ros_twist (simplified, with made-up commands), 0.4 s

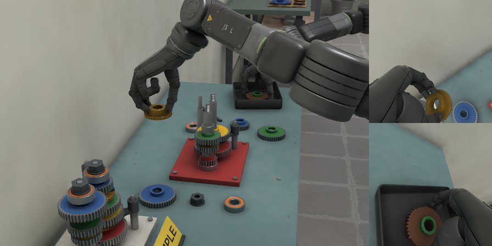R 447 -420 843, 0 0 -100, 87 -50 0, 88, tips 16 -4 124, 24 99 125, 6 99 125, -10 41 60, -22 40 55. L 603 205 1047, 0 0 -100, -100 0 0, 30, tips 15 -24 124, 24 -69 126, 6 -68 125, -10 -43 56, -22 -42 51. Base. Camera 326 1105 1435, 22 -88 -42, -97 -23 -2

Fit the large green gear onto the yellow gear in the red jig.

right_twist: {linear: {x: -0.028, y: 0.104, z: 0.111}, angular: {x: 0.00, y: 0.00, z: 0.06}}
right_gripper: {position: 0.085}
right_thumb: {thumb_x: 0.000, thumb_y: 0.003, thumb_z: 0.000}
right_index: {index_x: 0.000, index_y: 0.000, index_z: 0.000}
right_middle: {middle_x: -0.001, middle_y: -0.011, middle_z: 0.000}
right_ring: {ring_x: 0.000, ring_y: -0.004, ring_z: 0.009}
right_little: {little_x: -0.001, little_y: -0.003, little_z: 0.012}
left_twist: {linear: {x: 0.000, y: -0.002, z: 0.000}, angular: {x: 0.00, y: 0.00, z: 0.00}}
left_gripper: {position: 0.015}
left_thumb: {thumb_x: 0.000, thumb_y: 0.000, thumb_z: 0.000}
left_index: {index_x: 0.000, index_y: 0.000, index_z: 0.000}
left_middle: {middle_x: 0.000, middle_y: 0.000, middle_z: 0.000}
left_ring: {ring_x: 0.000, ring_y: 0.000, ring_z: 0.000}
left_little: {little_x: 0.000, little_y: 0.000, little_z: 0.000}
cmd_vel: {linear: {x: 0.000, y: 0.000}, angular: {z: 0.000}}
